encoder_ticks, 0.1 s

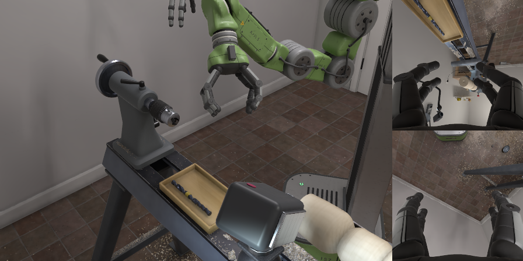R joints -26 106 -11 15 123 143 59, 645 77 1153, 0 0 -100, 0 100 0, 126, tips 18 -74 147, 18 74 147, -18 74 147, -18 -74 147. L joints 43 14 87 36 79 143 84, 329 659 1157, -28 65 -71, -88 -47 -9, 68, tips 18 42 144, 18 -42 144, -18 -42 144, -18 42 144. Torso joints 648. Camera 169 1419 1649, 26 -77 -58, -96 -29 -4
1753,3253,1927,2224,3452,3681,2722,126,18,-74,147,18,74,147,-18,74,147,-18,-74,147,2540,2206,3042,2455,2943,3677,3003,68,18,42,144,18,-42,144,-18,-42,144,-18,42,144,648

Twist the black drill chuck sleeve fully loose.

1753,3253,1926,2227,3450,3684,2721,126,18,-74,147,18,74,147,-18,74,147,-18,-74,147,2496,2134,3010,2571,2932,3612,2975,68,18,41,145,18,-42,144,-18,-42,144,-18,42,144,648
